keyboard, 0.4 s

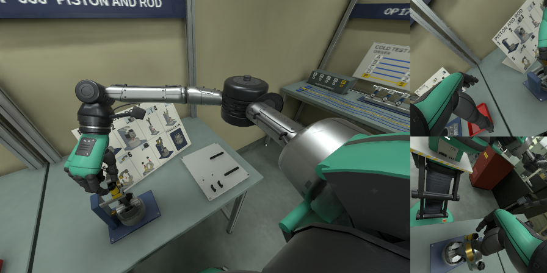R -238 347 215, 1 100 0, -14 0 -99, 10, tips 14 29 125, 15 64 125, 7 44 74, -10 40 66, -22 39 60. L -436 271 91, 0 100 0, 54 0 -84, 96, tips 15 12 123, 21 -106 124, 4 -106 125, -13 -107 122, -28 -104 102. Base. Camera 583, 1 65 76, 100 -2 0

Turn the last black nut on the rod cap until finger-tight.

R> x6 thumb 1 6 0 index 1 -4 0
